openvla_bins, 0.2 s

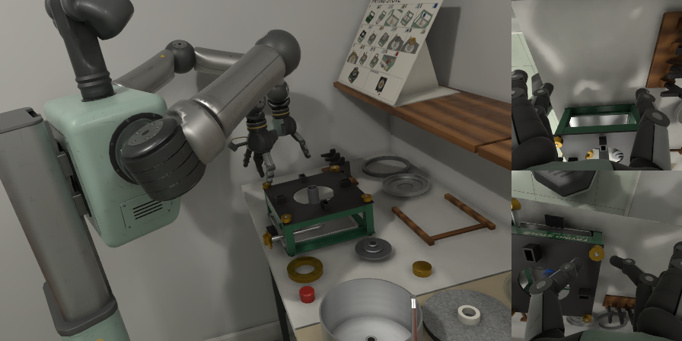R 30 14 1254, 17 91 38, -39 -29 87, 38, tips 0 -29 144, 23 102 129, 0 27 146, -23 100 131. L 108 -46 1409, 17 91 39, 98 -17 -2, 126, tips 0 70 147, 23 -96 134, 0 -73 147, -23 -95 135. Base. Camera 1448, -17 -91 -38

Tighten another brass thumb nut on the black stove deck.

128 128 128 128 128 128 78 128 128 128 128 128 128 128 128 128 128 128 128 128 128 128 128 128 128 255 128 129 128 128 126 127 128 128 128 128 123 124 128 128 128
